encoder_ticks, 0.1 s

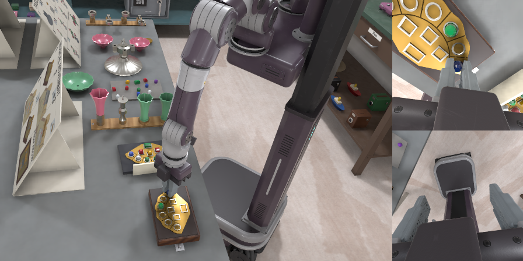R joints -23 6 18 118 0 38 23, 342 -68 334, 0 0 -100, 0 -100 0, 94. L joints 92 55 30 80 -1 14 -11, 45 587 51, 0 1 -100, 99 -17 -1, 13. Torso joints 787. Base. Camera -296 1208 906, 32 -68 -66, -84 -52 13
1789,2116,2250,3393,2049,2481,2307,94,3095,2676,2394,2953,2037,2211,1924,13,787,0,0,2048

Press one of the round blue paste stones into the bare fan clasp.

1789,2117,2251,3393,2049,2479,2307,94,3098,2674,2393,2954,2059,2213,1899,28,787,0,0,2048
